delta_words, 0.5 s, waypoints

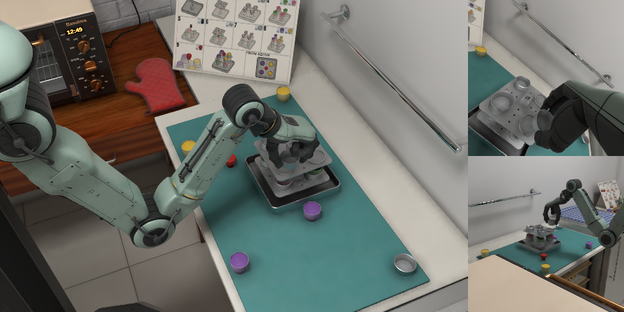R 85 894 845, 0 100 0, 91 0 42, 39, tips 19 26 148, 31 84 150, 8 84 150, -13 52 67. Camera 1866, -4 72 69, 100 6 0

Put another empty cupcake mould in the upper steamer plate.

R left 11 down 3 away 15 cw 1 close 15t502518496i499491498m500492498r500500500
